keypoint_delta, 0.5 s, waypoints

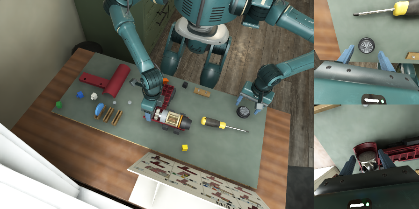R 6 783 457, 2 100 -1, 34 1 94, 68. L 408 775 482, 0 100 0, -85 0 53, 71. Base. Camera 839, 3 85 53, 100 -3 0

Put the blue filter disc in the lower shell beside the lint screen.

R452453503498500497501500505 B500500500
